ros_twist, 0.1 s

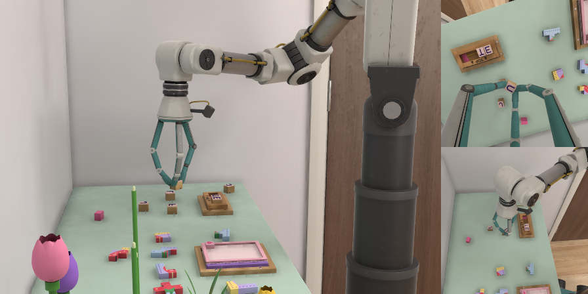R 485 -157 94, 3 4 -100, 47 88 5, 15, tips 0 -26 200, 6 5 200, -5 5 200. Base. Camera 72 1223 466, 21 -96 -20, -98 -21 0

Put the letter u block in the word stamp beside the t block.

twist: {linear: {x: -0.123, y: -0.217, z: -0.033}, angular: {x: 0.07, y: -0.07, z: -1.46}}
gripper: {position: 0.000}
thumb: {thumb_x: 0.000, thumb_y: 0.000, thumb_z: 0.000}
index: {index_x: 0.000, index_y: 0.000, index_z: 0.000}
middle: {middle_x: 0.000, middle_y: 0.000, middle_z: 0.000}
cmd_vel: {linear: {x: 0.000, y: 0.000}, angular: {z: 0.00}}
